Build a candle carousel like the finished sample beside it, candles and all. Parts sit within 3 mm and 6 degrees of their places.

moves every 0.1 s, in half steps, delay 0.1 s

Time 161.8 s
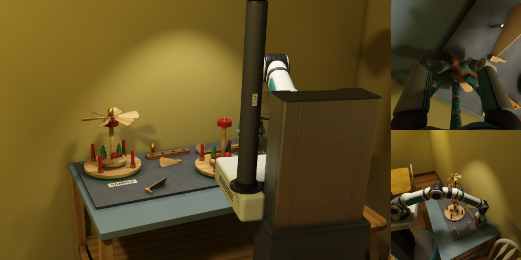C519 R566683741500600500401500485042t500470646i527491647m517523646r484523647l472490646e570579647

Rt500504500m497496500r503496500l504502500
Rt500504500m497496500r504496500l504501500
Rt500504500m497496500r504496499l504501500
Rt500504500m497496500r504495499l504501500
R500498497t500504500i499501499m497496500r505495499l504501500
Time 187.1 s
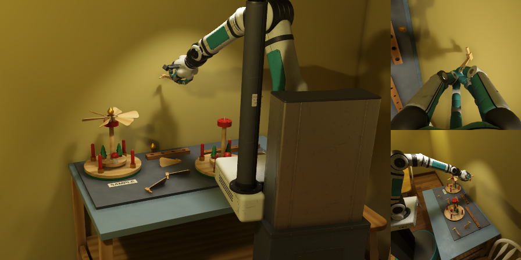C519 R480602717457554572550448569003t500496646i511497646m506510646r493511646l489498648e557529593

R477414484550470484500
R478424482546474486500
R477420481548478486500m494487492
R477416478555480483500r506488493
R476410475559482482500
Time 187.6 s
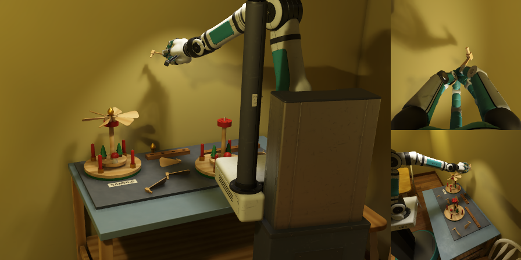C519 R472578712443526578523414546003t500497646i511497646m506510646r493511646l489498648e561526585

R472400471566484480500
R465394471572488479500
R468392476572498482500
R474400484567506485500
R482424490553510489500
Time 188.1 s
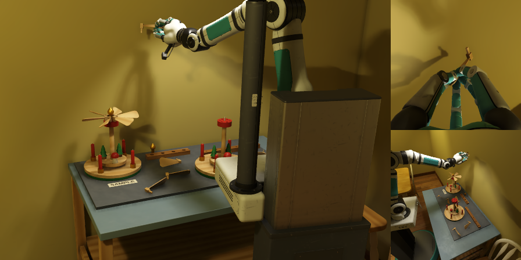C519 R463550706438488577502401487003t500497646i511497646m506510646r493511646l489498648e562525581

R491452495534508494500
R497476497515504497500
R503490497506502499500
hold
hold
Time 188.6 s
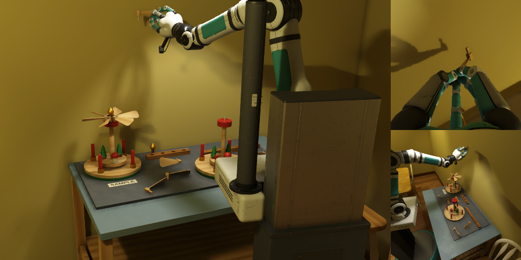C519 R461541705441474577496406466003t500497646i511497646m506510646r493511646l489498648e560525582

hold
R503498500
Ri484506490 B497495500
B493488500
B488479500
Rm495487492 B483472500
B479465499
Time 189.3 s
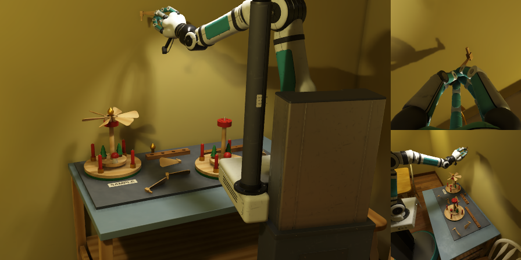C519 R466541704441474577496406466003t500497646i511497646m506510646r493511646l489498648e565525581

B475459499
B472454500
B470450500
R503498497 B468446499
B466444499
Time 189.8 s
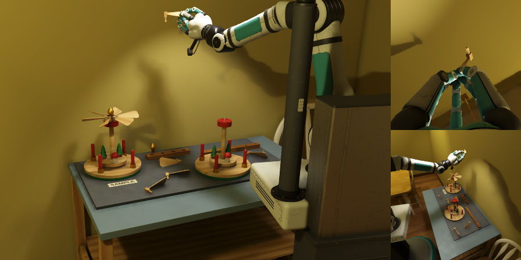C519 R491541695441474577497406466003t500497646i511497646m506510646r493511646l489498648e591525572

Ri484506489 B466443499
B466444500
B467445500
B469448499
B471451499
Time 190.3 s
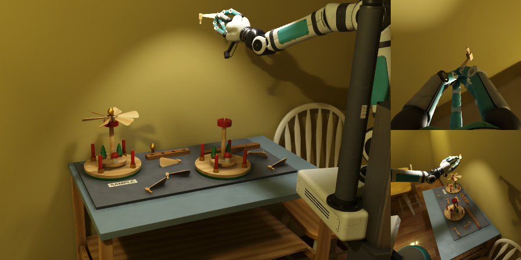C519 R525541683441474577496406466003t500497646i511497646m506510646r493511646l489498648e624525560

B474456500
B477462500
B481468499
B485475499
B490483500
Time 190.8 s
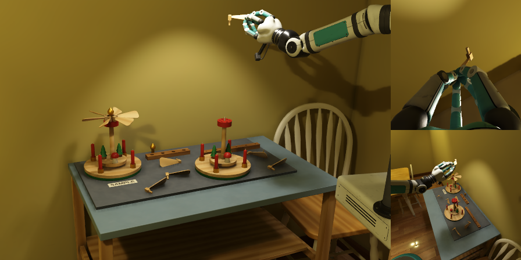C519 R551541675441474577496406466003t500497646i511497646m506510646r493511646l489498648e649525552

B494491500
hold
hold
hold
hold
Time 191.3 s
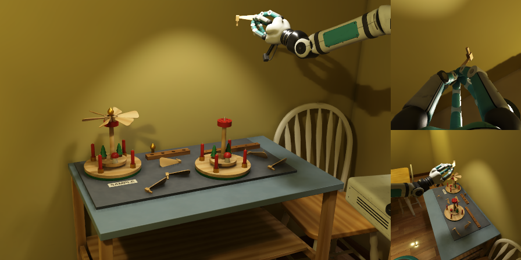C519 R556541673441474577496406466003t500497646i511497646m506510646r493511646l489498648e654525550

hold
hold
R503502497
R501508498m496487492e499512502
R501516498e500522500
